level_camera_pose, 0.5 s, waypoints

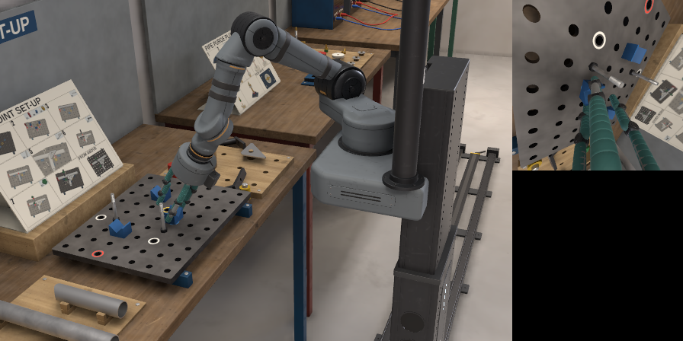R -258 846 1484, -46 86 21, -76 -26 -60, 52. Base. Camera 917, -2 45 89, 100 4 0
R436711621454586521424474440052 B500500500

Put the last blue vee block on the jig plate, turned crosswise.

R436713621454586522424474440062
